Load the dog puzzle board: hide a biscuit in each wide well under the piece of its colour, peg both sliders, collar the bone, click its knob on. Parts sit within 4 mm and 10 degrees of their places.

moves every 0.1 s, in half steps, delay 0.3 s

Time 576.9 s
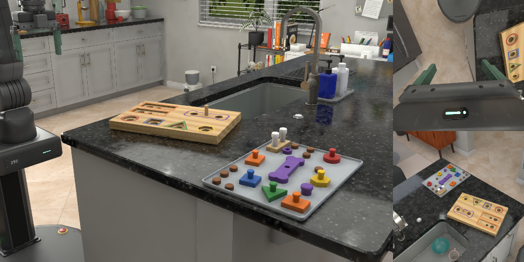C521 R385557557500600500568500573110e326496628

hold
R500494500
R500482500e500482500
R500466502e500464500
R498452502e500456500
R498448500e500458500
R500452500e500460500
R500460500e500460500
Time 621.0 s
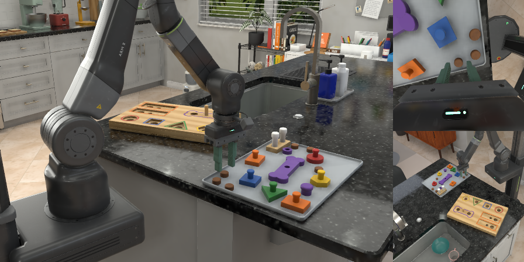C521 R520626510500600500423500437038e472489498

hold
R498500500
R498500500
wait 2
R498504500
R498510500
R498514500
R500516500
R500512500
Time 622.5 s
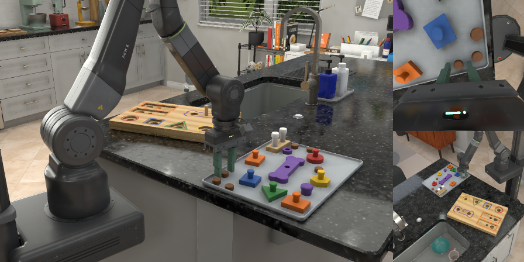C521 R520630510500600500423500437038e475491500

hold
hold
hold
hold
hold
R498492500
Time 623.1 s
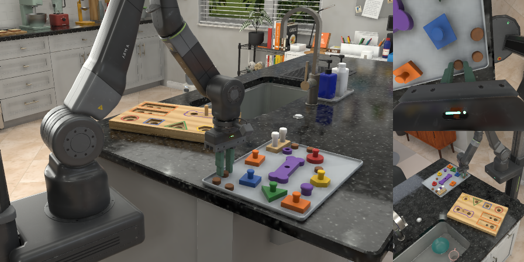C521 R520630510500600500423500437023e475491500

R498486500
R498478498
R498474498
R498476498
R498482500
R498490500
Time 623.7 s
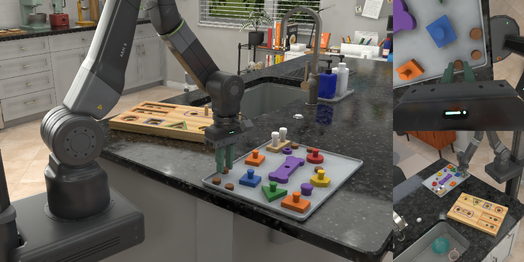C521 R520627510500600500423500437023e473490499

hold
hold
R491486511
R481472525
R467468550
R454476571
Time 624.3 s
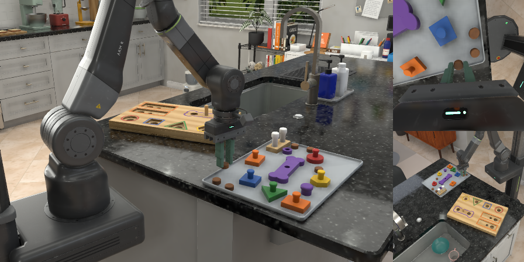C521 R520623510500600500423500437023e470488497

R445484583
R441490587
R441494589
R443498591
R443500591
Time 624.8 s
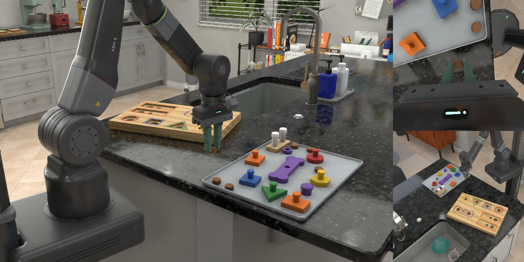C521 R511617526500600499423500437023e460486500

R441500591
R441500591
R441500589
R441500589
R443498589
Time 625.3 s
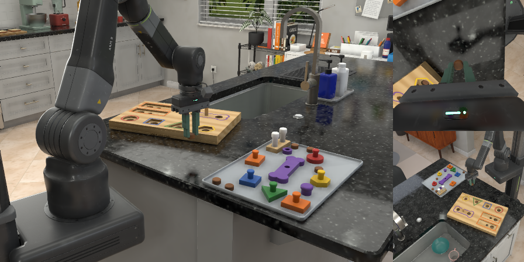C521 R495616551500600499423500437023e452487510

R443500589
R443500589
R443502589
R443506587
R446512581
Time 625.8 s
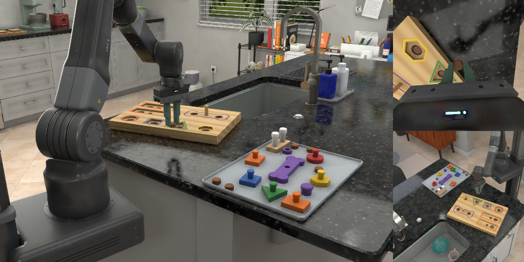C521 R479617576500600499423500437023e445491522

R454516571
R469520548
R481522525
R492514508
hold
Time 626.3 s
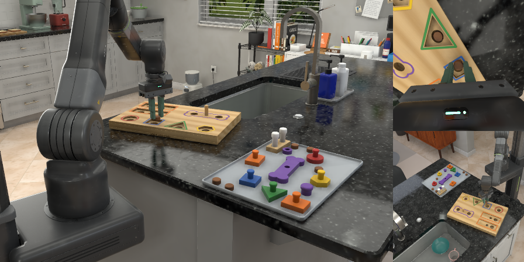C521 R464619600500600499423499437023e439499536

hold
R500498498
hold
R500500498
R500502496
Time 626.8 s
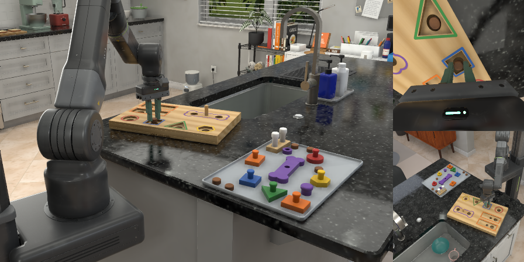C521 R462623604500600500423500437023e438502539

R502504496
R502504496
R500502496502500500510
R498500498502500500507
R500498498
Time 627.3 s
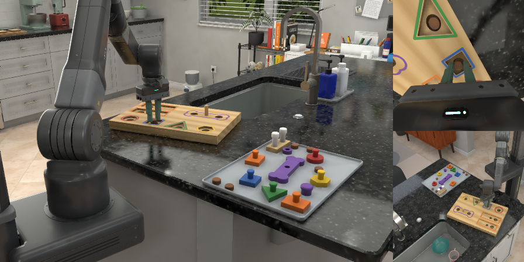C521 R462624604500600499423500437023e438502540

hold
hold
hold
hold
hold
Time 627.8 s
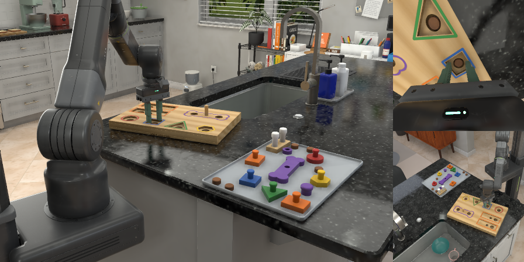C521 R462624604500600500423500437030e438502540

hold
hold
R500498496
hold
R500498496
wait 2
R508482492500504500500
R521466483500506500508
R544466467500512500500
R565474452500518500500
R581482443500522500500
R587488439500524500500
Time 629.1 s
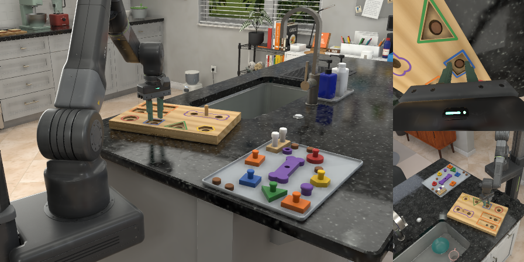C521 R464620602500600500421500439030e439500537

R587494437500524500500
R587496437500524498500
R587496437498524498500
R587498437498524500500
R587500437500524500500
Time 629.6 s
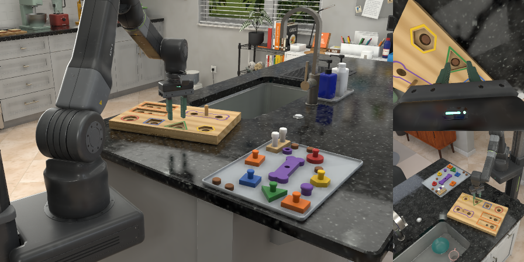C521 R486616587499600500410500456038e449496528

R587498437500524498500
R587498439500524498500
R587498439500524500500
R587498437500524500500
R587498437500524498500
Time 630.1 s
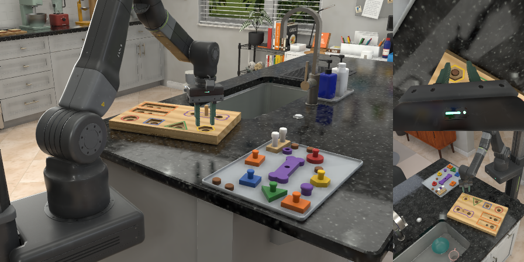C521 R510616570500600500402500478038e461495522

R587498439500524498500
R587498439500524500500
R587500439500524500500
R587500439498524498500
R587498439498524498500
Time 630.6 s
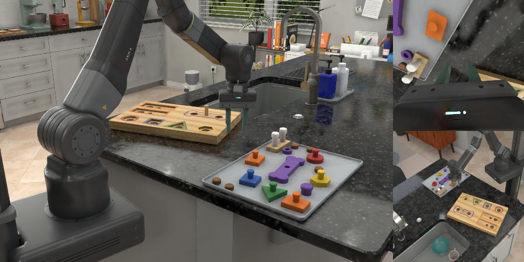C521 R534616554500600500400500501038e474497516

R585498439500524500500
R585500439500524500500
R585502439500524498500
R585506439500524498500
R583512441500522498500
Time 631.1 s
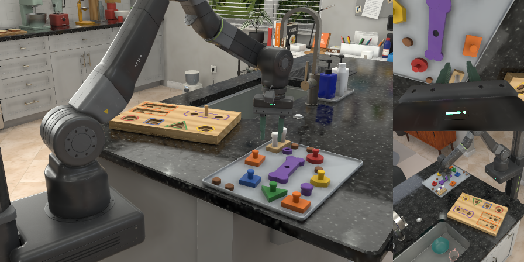C521 R558616537499600500403499524038e489503510

R577522446500520500500
R564530454500518500500
R540534472500512498500
R517530487500506498500
R504516496
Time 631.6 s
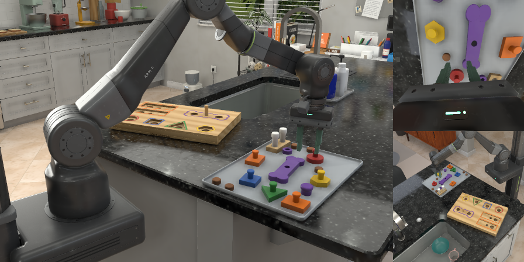C521 R582619520499600500411499545038e504513503

hold
hold
hold
R498498500
R498498502
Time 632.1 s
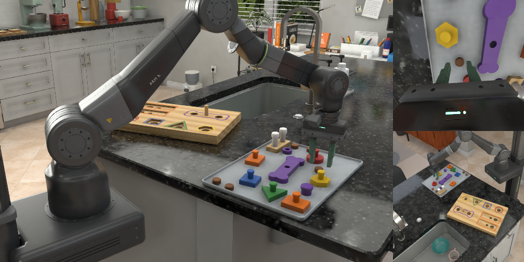C521 R588626516500600500413500550038e510519502

R496498502
hold
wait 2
R496504500
R496512502
R496516502
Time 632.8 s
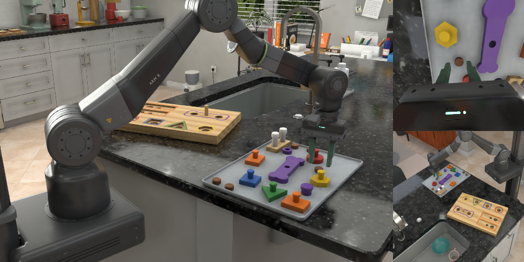C521 R588626516500600500413500550038e509519503

R498514500
R498510498
R498506498
R498502500
hold
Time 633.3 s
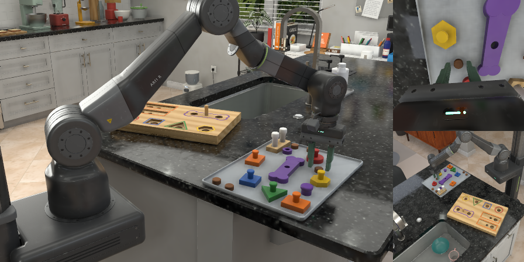C521 R587629517500600500413500550038e510520503

R498498500500500500482
hold
hold
hold
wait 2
R496494500
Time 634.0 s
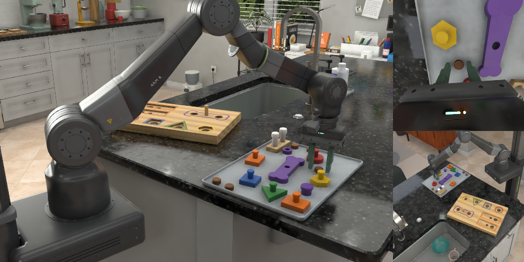C521 R588630517500600500413500550028e511521503

R496488500500500500496
R498482500
R498474500
R498472500
R498478500
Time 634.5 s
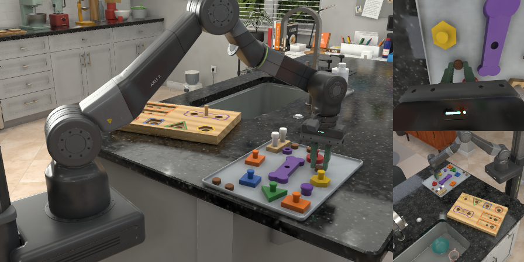C521 R587629517499600500413499550023e510520503

R498486500
hold
hold
hold
R494478504
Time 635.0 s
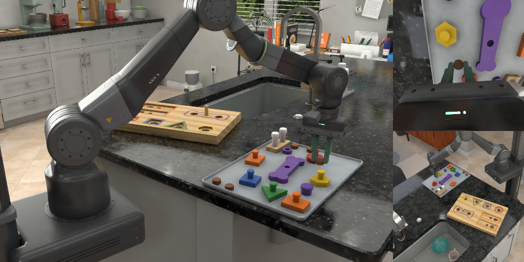C521 R587624517499600500413499550023e509518502

R487456515
R470446538
R455450561
R444460581
R439474588
R435486592
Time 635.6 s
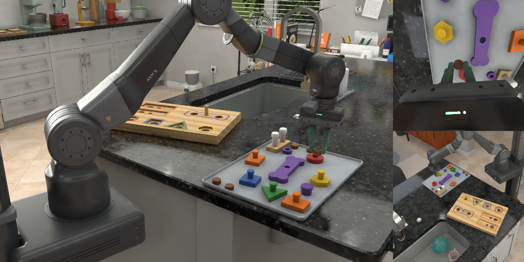C521 R585616521500600500413499550023e505514503

R435494592500500500500
R435498592
R437498590
R437498590
R437498590
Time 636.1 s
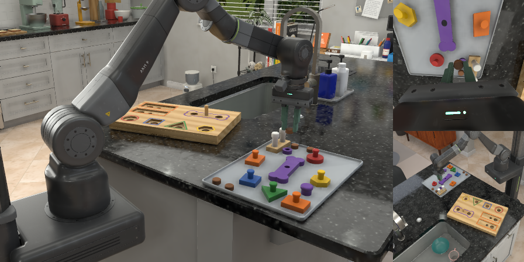C521 R569610545500600500413500550023e493508513

R435498592
R435500592
R437500590
R439498590
R437498590
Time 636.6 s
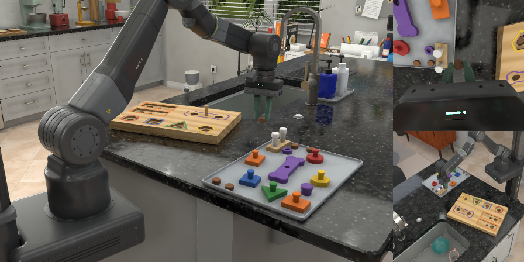C521 R552610570500600499413500550023e483508525

R437502590
R437508590
R439514588
R444526577
R454538565
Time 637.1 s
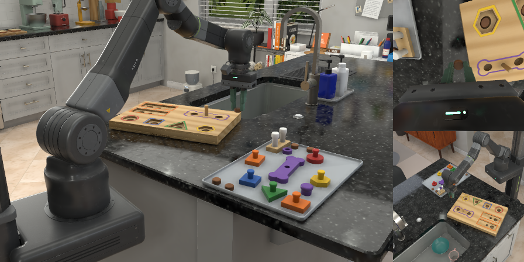C521 R534610596500600499413500550023e475512537

R470540542
R487534517
R496518502
hold
hold
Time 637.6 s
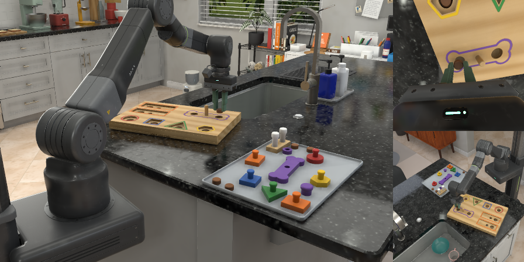C521 R521619616500600499413500550023e469522549

hold
hold
R502498496
R502498494
R502498494
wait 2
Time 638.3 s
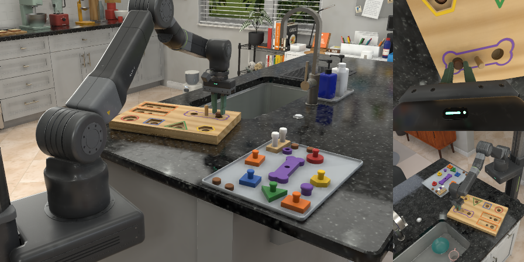C521 R521621617500600500413500550023e470523550

hold
R500500498
R500504498
R500508498
R500508496
R500508496
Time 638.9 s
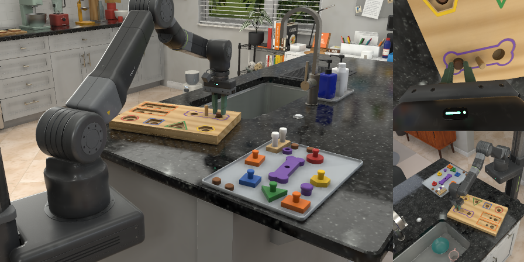C521 R521622616500600500413500550023e470523550

R500506496500500500510
R500502498500500500507
hold
hold
hold
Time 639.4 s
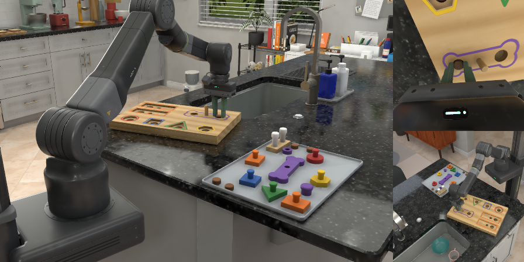C521 R521624616500600500413500550023e470524551

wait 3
R504478494
R511460485500500500508
R530452468500502500500
R551454451500504500500
R567466436500504500500
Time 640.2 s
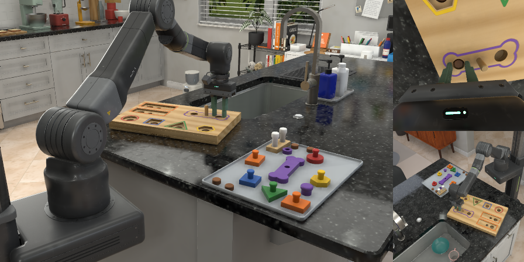C521 R521623616500600500413500550030e470523550

R574478430502504500500
R576488428500506500500
R578492428500506500500
R578496428500504500500
R578498426500504498500
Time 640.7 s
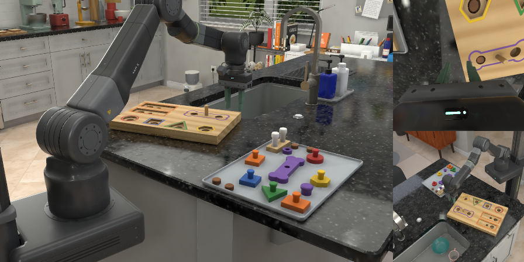C521 R536613603500600500415500553038e476518541

R576498426500506498500
R576498428500506500500
R576498428500504500500
R576500428500504500500
R576504428500506500500
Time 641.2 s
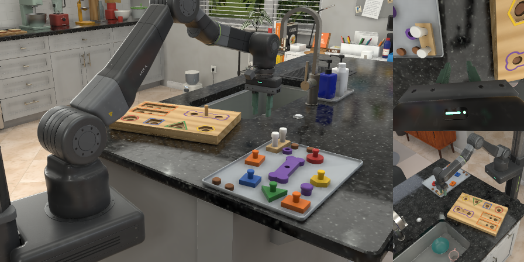C521 R558612583500600500418500557038e488518532

R576508430498506498500
R574516432498504498500
R567526438500504500500
R547538453500504500500
R527544472
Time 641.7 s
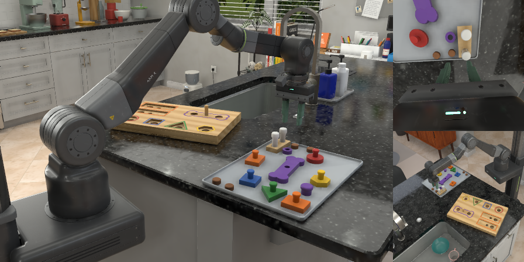C521 R579613563500600500421500561038e501523524

R509540487
R502532496
R498518500
hold
hold
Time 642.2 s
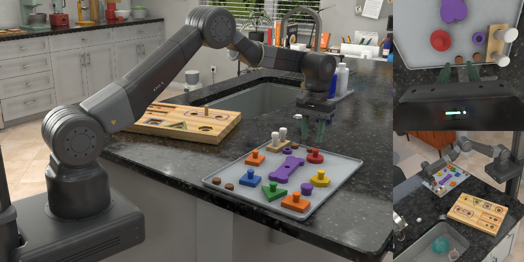C521 R591623552499600500422500563038e510532521

hold
hold
hold
R496498502
hold
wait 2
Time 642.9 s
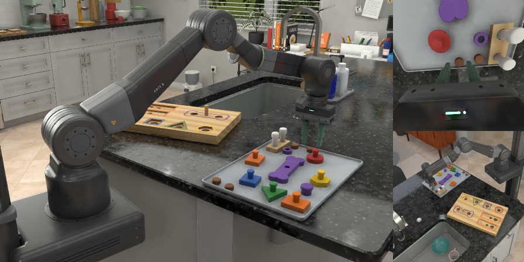C521 R591626552500600500422500563038e510533521

R498504498
R498510498
R498516498
R498516500
R496510500
R498504500
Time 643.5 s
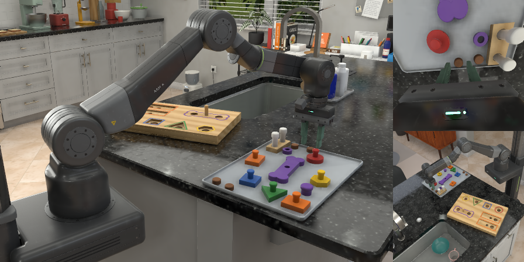C521 R590627552500600500422500563038e510533521

hold
R498500498
R498500498500500500482
R498498500
hold
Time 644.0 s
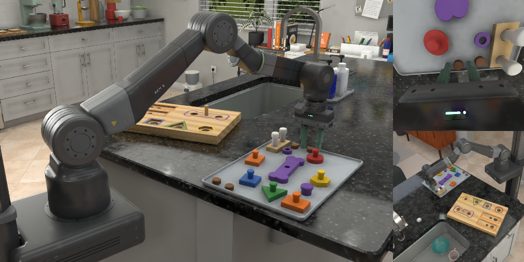C521 R590630553500600500422500563038e511535522

hold
hold
R498492498
R498484498500500500496
R498476498
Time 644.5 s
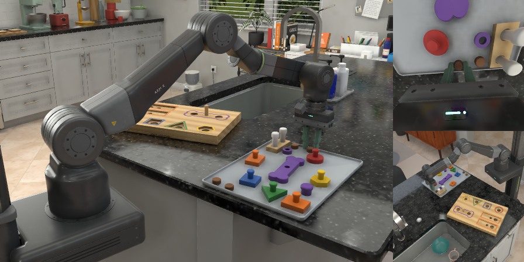C521 R590630553500600500422500563023e511535522

R498472500
R498476500
R498484500
R498490498
hold
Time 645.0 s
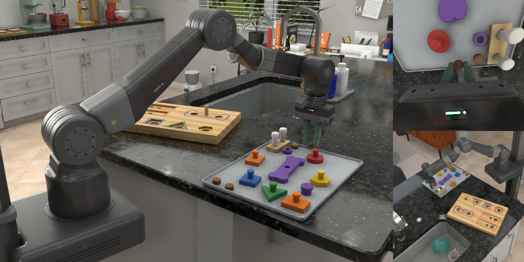C521 R590625553500600500422500563023e510533521

hold
hold
R494478502
R486456509
R469440522
R448440537
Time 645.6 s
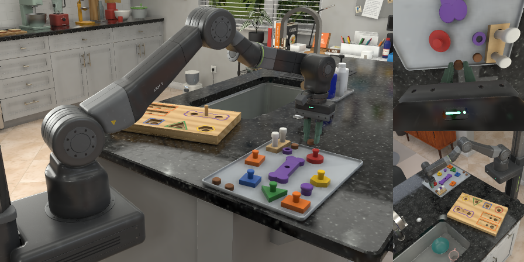C521 R590623552499600499422500563023e510532521

R431450552
R419466561
R413480565
R411490565
R411496565
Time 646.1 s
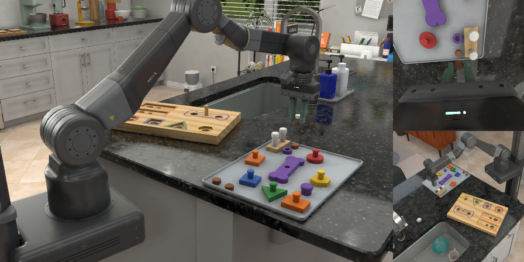C521 R578609562500600499422500563023e501522523

R413496565
R413498565
R413498565502500500500
R413498565
R413498565
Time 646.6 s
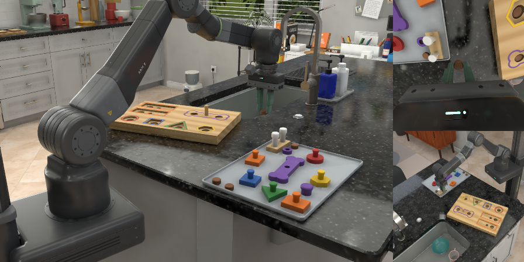C521 R554607581500600499422500563023e486514530

R413498565
R413500565
R413500563
R413500563
R413500565
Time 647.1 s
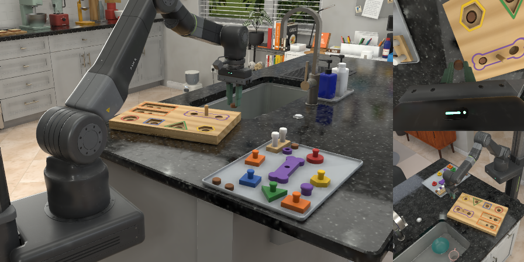C521 R530607600500600500422500563023e473511537

R415502563
R419508559
R429514552
R450522537
R471528520
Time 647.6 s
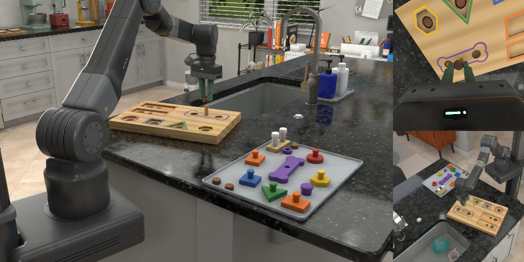C521 R507608618500600500422500563023e461513545

R488532507
R498534500
R500534496
R500530496
R500516496
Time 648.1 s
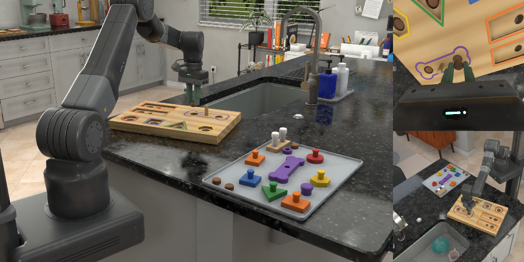C521 R497616626500600500422500563023e456518552

hold
hold
hold
hold
hold
R502498496
